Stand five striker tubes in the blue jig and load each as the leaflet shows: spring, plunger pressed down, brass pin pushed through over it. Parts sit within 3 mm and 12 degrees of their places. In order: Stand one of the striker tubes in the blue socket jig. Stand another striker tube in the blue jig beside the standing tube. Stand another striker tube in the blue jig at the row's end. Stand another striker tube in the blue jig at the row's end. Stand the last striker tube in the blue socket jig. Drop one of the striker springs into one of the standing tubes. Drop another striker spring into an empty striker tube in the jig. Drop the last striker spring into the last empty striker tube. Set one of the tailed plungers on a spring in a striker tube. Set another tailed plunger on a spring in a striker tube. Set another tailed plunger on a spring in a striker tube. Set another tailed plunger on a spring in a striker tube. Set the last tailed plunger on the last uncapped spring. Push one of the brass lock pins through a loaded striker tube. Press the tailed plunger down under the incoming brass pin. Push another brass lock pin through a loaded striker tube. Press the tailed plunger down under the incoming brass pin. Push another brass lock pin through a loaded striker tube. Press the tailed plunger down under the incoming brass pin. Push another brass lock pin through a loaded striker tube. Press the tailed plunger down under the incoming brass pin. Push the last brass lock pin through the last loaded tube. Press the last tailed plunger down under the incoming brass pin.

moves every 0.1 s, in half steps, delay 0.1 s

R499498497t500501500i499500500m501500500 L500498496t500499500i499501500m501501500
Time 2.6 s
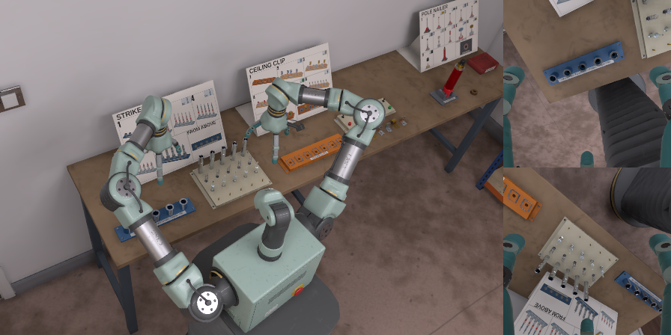C551 R555841550500600500425500434142t500418647i571541647m429541647e622776527 L463842520500600500575500566142t500582647i571459647m429459647e448794452

R499496497t500509500i492496500m508496500 L493498486t500491500i492505500m508505500
R499494497t500512500i490494500m510494500 L481498474t500488500i490506500m510506500
Rt500511500i491494500m509494500 L462498449t500489500i490505500m510505500
Rt500508499i491495499m509495499 L444498428t500492500i491505500m509505500
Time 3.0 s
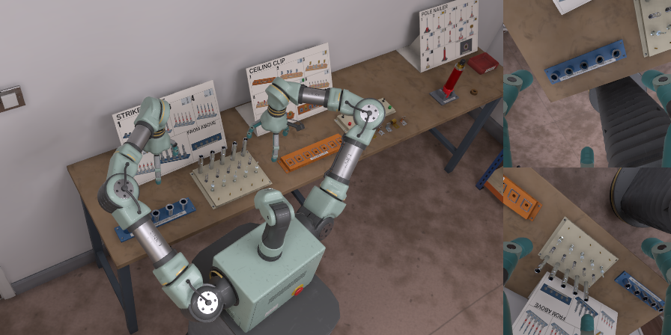C551 R555841550500600500425500434127t500428647i562536647m438536647e622776527 L461842518500600500575500566127t500572647i562464647m438464647e447794450

Rt500506500i491495500m509495500 L428496408t500494500i490505500m510505500
R500496496t500505500i491495500m509495500 L420496398t500495500i490506500m510506500
Rt500506500i490494500m510494500 L417498393t500495500i491506500m509506500
Rt500507500i490494500m510494500 L418498392t500493500i490506500m510506500
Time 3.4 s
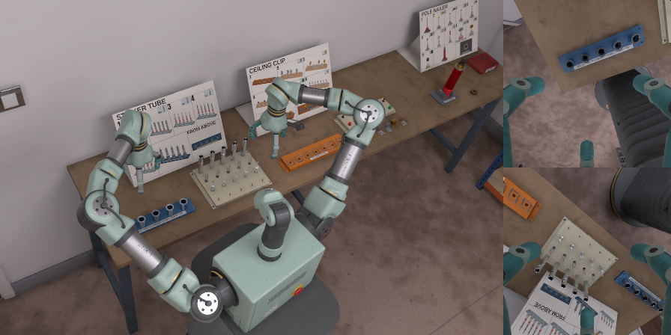C551 R555840550500600500425500434106t500436647i551530647m449530647e622776527 L448842502500600500575500566104t500564647i551471647m449471647e437794436

Rt500508500i490494500m510494500 L418498392t500492500i490506500m510506500
Rt500508500i490494500m510494500 L416498391t500492500i490506500m510506500
Rt500508500i490494500m510494500 L415498392t500492500i490506500m510506500
Rt500508500i490494500m510494500 L415498392t500491500i489506500m511506500
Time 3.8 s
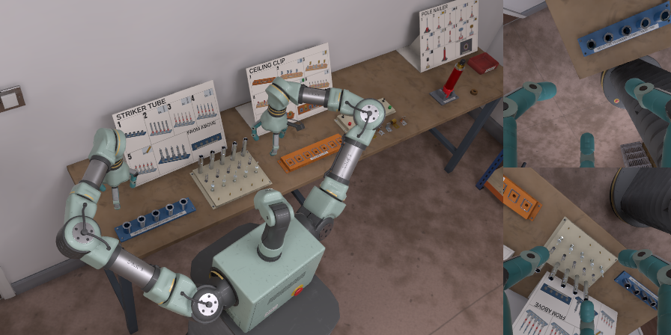C551 R555840550500600500425500434081t500446647i539523647m461523647e622776527 L434842483500600500575500566080t500554647i539478647m461478647e428795416

Rt500508500i489494500m511494500 L420498396t500492500i489506500m511506500
Rt500512500i489494500m511494500 L426496402t500489500i489506500m511506500
Rt500512500i489494500m511494500 L438498419t500488500i489506500m511506500
Rt500512500i493496500m507496500 L454498439t500487500i489506500m511506500
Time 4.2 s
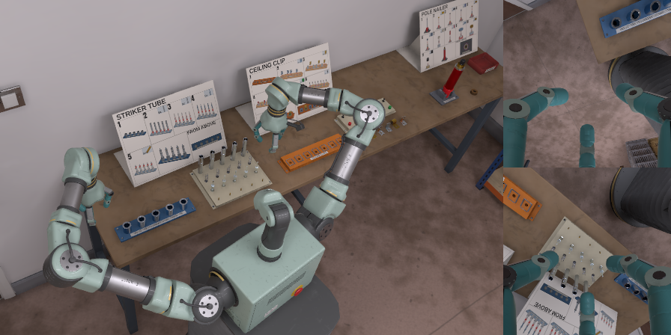C551 R555840550500600500425500434053t500458647i527516647m473516647e622776527 L419842465500600500575500566053t500542647i527485647m473485647e425796398

Rt500512500i495497500m505497500 L472498463t500487500i489507500m512507500
Rt500513500i496498500m504498500 L486498481t500487499i490506499m510506499
Rt500503499i495497498m505497498 Lt500487499i494503499m506503499
Rt500510496i485491493m515491493 Lt500487500i496502500m504502500
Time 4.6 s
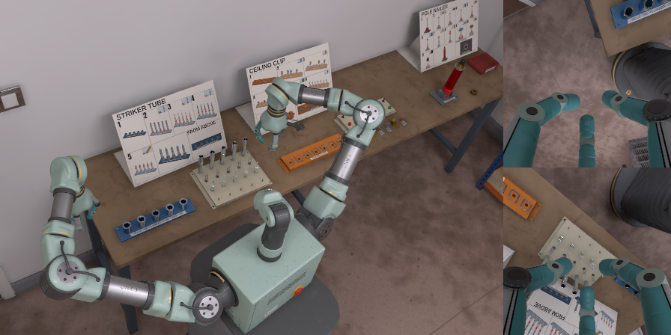C551 R555840550500600500425500434033t500474647i520512647m480512647e622776527 L414843459500600500575500566022t500526647i514492647m486492647e424798391

Rt500503499i497498499m503498499 L504496498t500493500i499501499m501501499
Rt500510497i492495496m508495496 Lt500495497i489506495m511506495
Rt500499502i507504503m493504503 Lt500496500i499501500m501501500
Rt500499502i507504503m493504503 Lt500494498i494504497m506504497
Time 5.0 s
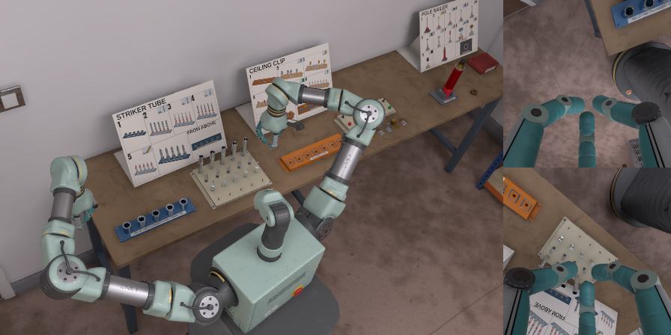C551 R555840550500600500425500434014t500481644i511506643m489506643e622776527 L414842459500600500575500566006t500515645i508495644m492495645e425797390

R502496497 L504494498t500489496i489506493m511507493
R503494495 Lt500501500i501499500m499499500
Lt500503502i505496503m495496503
hold
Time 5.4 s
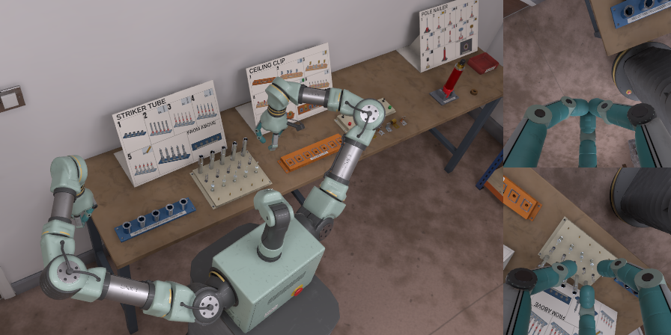C551 R555840550500600500425500434028t500478647i519511647m481511647e622776527 L414842459500600500575500566002t500511645i507497644m493497644e425797390

R501498498
Lt500500501
hold
R501488498e496490502 L501488498e497496505
R501472498e496474502 L502472497e498480503
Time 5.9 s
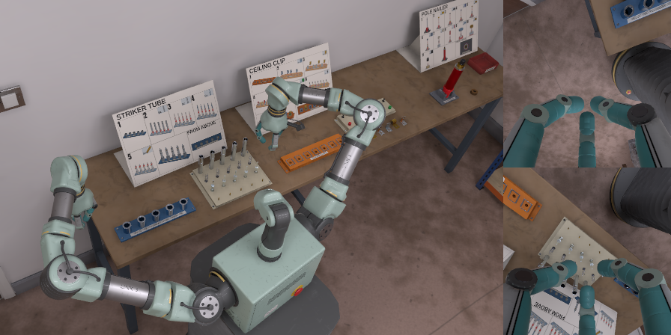C551 R555840549500600500425500434028t500478647i519511647m481511647e622776527 L414842459500600500575500566009t500513647i511494646m489494646e425797390

R501454498e494458501 L502454497e500460504
R502440497e494448498 L501440498e501448506
R504440498e496446500 L501438498e503446507
R503442499e494448501 L501442498e501448506
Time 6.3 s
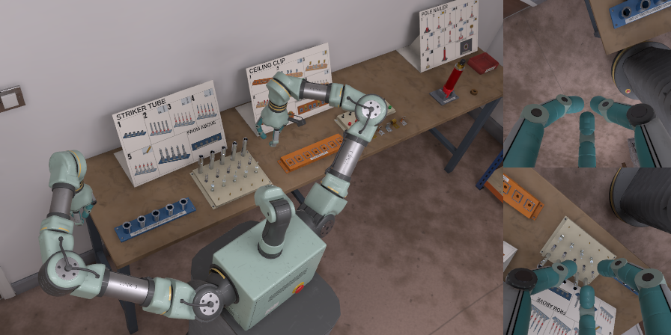C551 R555833549500600500425500434028t500478647i519511647m481511647e622770526 L414835459500600500575500566009t500513647i511494646m489494647e425791390

R503450499e495450504 L501450498e500452504
R501456498e496454507 L501458498e498456503
R501470498e496464509 L501472498e496468502
R501486498
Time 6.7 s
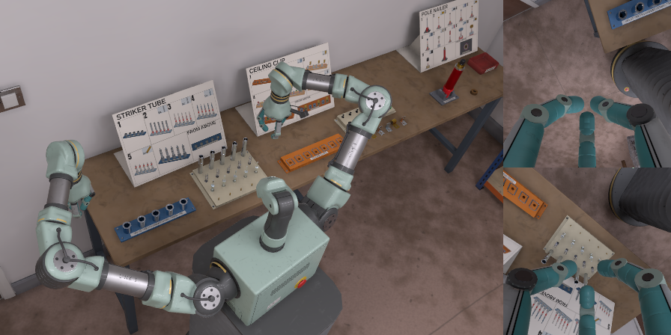C551 R555824550500600500425500434028t500478647i519511647m481511647e622760526 L414826459500600500575500566009t500513647i511494646m489494647e425782391

hold
hold
hold
hold
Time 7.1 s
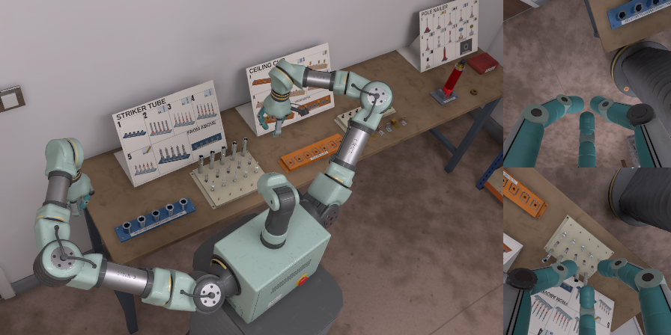C551 R555823550500600500425500434028t500478647i519511647m481511647e622758527 L414825459500600500575500566009t500513647i511494646m489494647e424780390

hold
B500505495
B499517483
B498532469
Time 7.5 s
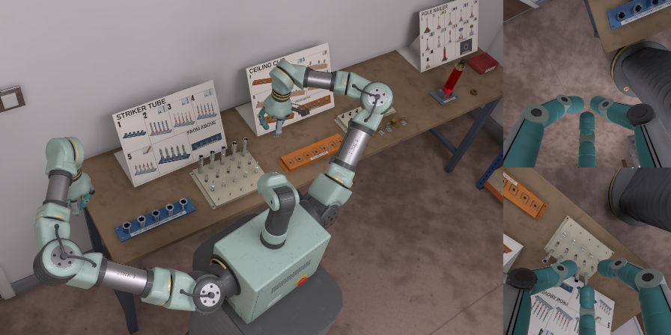C551 R556823549500600499424500435028t500478647i519511647m481511647e622758526 L414824460500600500576500565009t500513647i511494646m489494647e424780390

B497542460
B497545457
B498540462
B498528474
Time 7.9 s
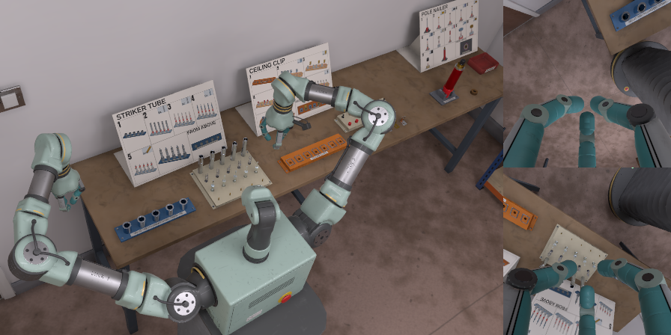C551 R557822534500600500417500444028t500478647i519511647m481511647e621758507 L405825462500600500583500556009t500513647i511494646m489494647e409781393

hold
hold
hold
hold
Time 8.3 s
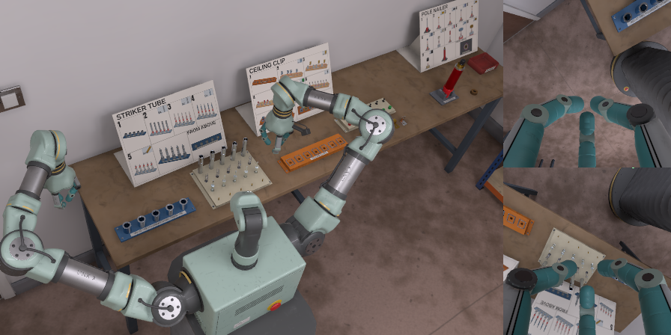C551 R558823532500600500415500447028t500478647i519511647m481511647e620759499 L404825465500600500585500553009t500513647i511494646m489494647e403780396

hold
hold
hold
hold
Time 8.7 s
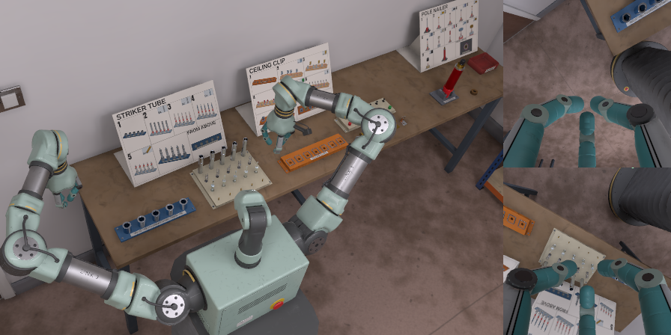C551 R557822531500600500415500447028t500478647i519511647m481511647e620758499 L403825464500600500585500553009t500513647i511494646m489494647e403780395

hold
hold
hold
hold
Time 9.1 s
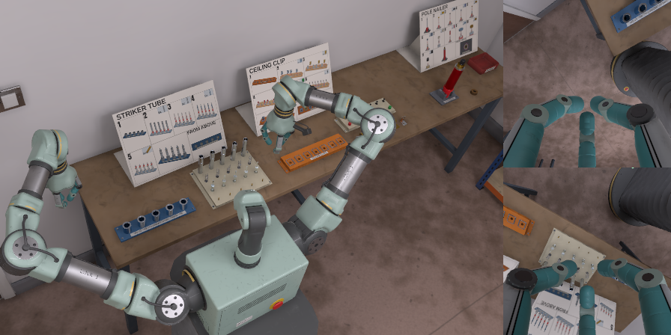C551 R558823532500600500415500447028t500478647i519511647m481511647e620758499 L404824465500600500585500553009t500513647i511494646m489494647e403780395

hold
hold
R499500497498498503500
R499502497497494508500e505506503
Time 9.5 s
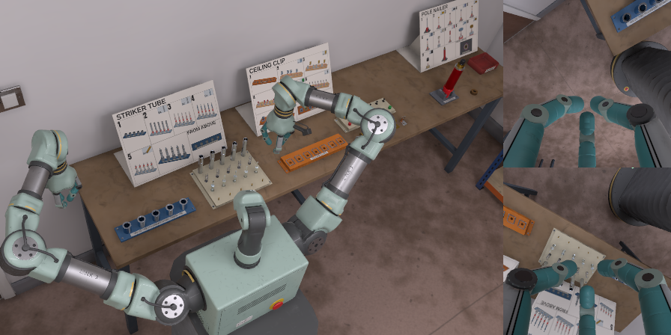C551 R557822532500600500415500447028t500478647i519511647m481511647e620758499 L404825464500600500585500553009t500513647i511494646m489494647e403780395

R499504494496490514500
R495504492494488517500e517512499
R493506488492484523500e520514499
R490506489491482528500e524518496
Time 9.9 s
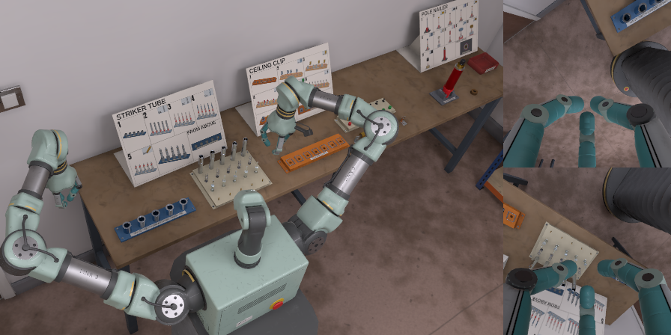C551 R556824531492600496419491442028t500478647i519511647m481511647e623760499 L404825464500600500585500553009t500513647i511494646m489494647e403780395

R486506489493480533500e533524497
R483504489494478539500e536532500
R478500490497478546500e540536497
R475498491498478551500e542542498
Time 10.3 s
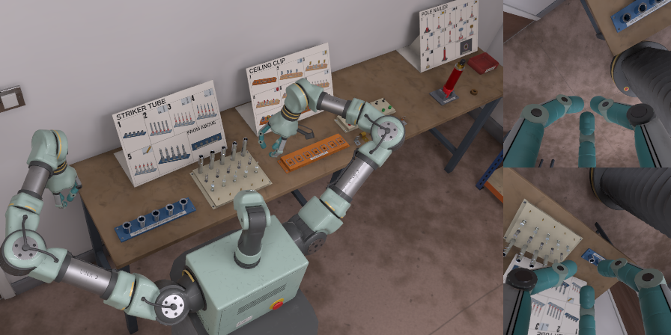C551 R553825529472595489431472433028t500478647i519511647m481511647e628764498 L404824464500600500585500553009t500513647i511494646m489494647e403780395

R471494493499478557500e544548498
R469486497503480562500e546554499
R466480502507482566500e546560499
R466474509512486570500e545568501
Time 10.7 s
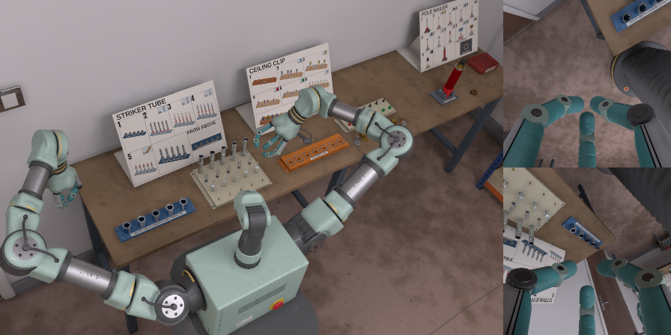C551 R547823528443580484454452425028t500478647i519511647m481511647e637772497 L404824464500600500585500553009t500513647i511494646m489494647e403780395

R467470517514492574500e544574502
R468464527517500573500e543582504
R473462538519508574500e537586505
R480464546521516571500e534594506
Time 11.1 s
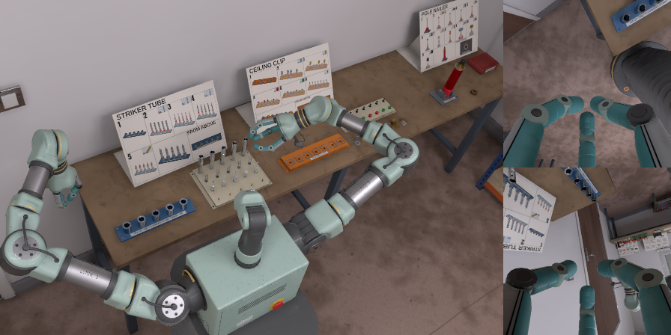C551 R540817532414549486481444419028t500478647i519511647m481511647e645785497 L404824465500600500585500553009t500513647i511494646m489494647e403780395

R486470558520524568500e528598509
R493480567520532561500e522602510
R497496574516538553500e512606515
R499516578513544542500e502610518
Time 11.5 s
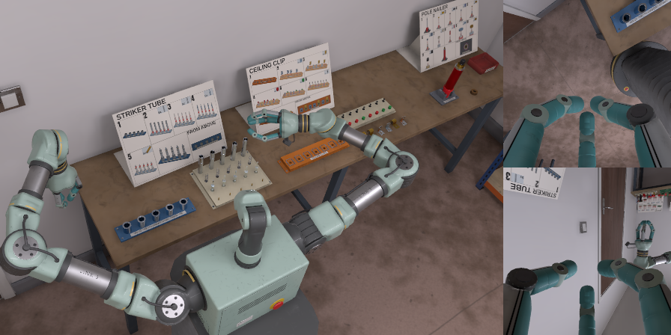C551 R536812544401511504491449414028t500478647i519511647m481511647e651802498 L404824465500600500585500553009t500513647i511494646m489494647e403780395

R495538578508546532500e495614518
R489562572502546518500e485614523
R478586560496542507500e475612527
R464608544490534493500e464606529
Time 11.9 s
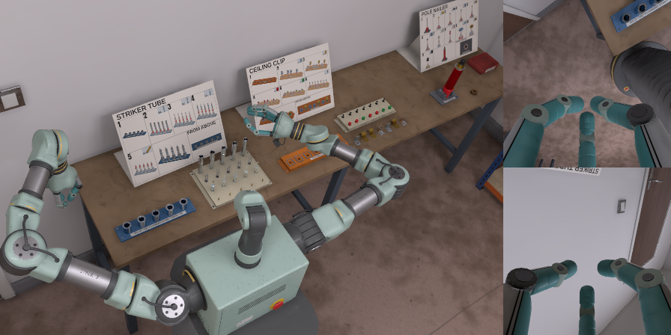C551 R535819559405493531476450417028t500478647i519511647m481511647e650821501 L404824465500600500585500553009t500513647i511494646m489494647e403780395

R446628520487524480500e456604531
R433638497485514469500e447592535
R429632485483506460500e440578537
R439612487481502456500e441552540
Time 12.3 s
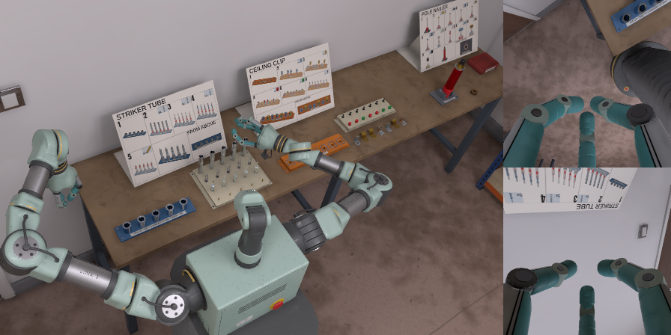C551 R526842563411507544459448425028t500478647i519511647m481511647e643840506 L404824465500600500585500553009t500513647i511494646m489494647e403780395

R457592493478500453500e444526542
R470576495479498451500e448508543
R477566488480494449500
R482558476483488449500
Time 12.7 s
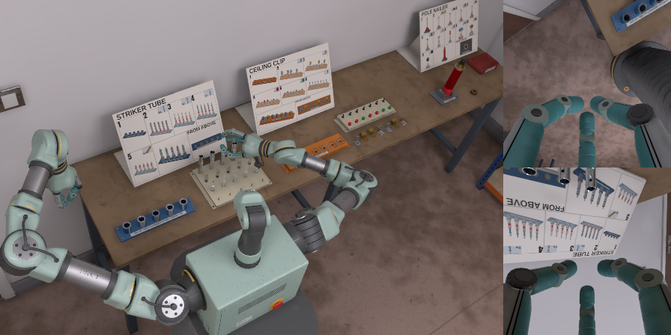C551 R518860562417537541445453431028t500478647i519511647m481511647e634846513 L404825465500600500585500553009t500513647i511494646m489494647e403780395

R486550467484482447500
R491542459487476446500
R496534455489470447500
R503526452493466448500
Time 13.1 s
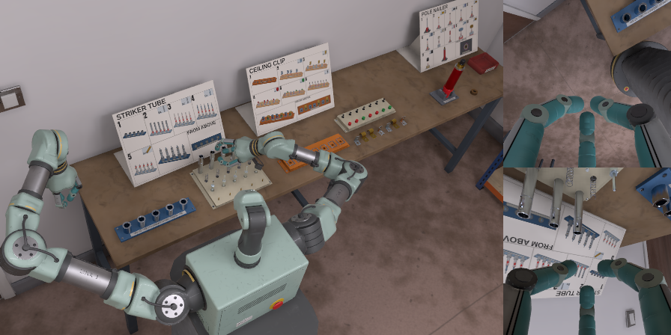C551 R515870556429565528440465428028t500478647i519511647m481511647e625844520 L404824465500600500585500553009t500513647i511494646m489494647e403780395

R510516452495464449500
R515508455496462452500
R520500458497460453500
R522494462499460457500
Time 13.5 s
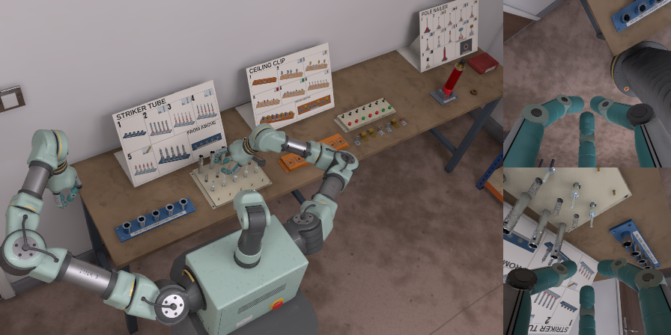C551 R518874548448585512449480416028t500478647i519511647m481511647e617839526 L404824464500600500585500553009t500513647i511494646m489494647e403780395

R526488464500460460500
R528484471501460462500
R530480476501462465500
R529476481505464467500
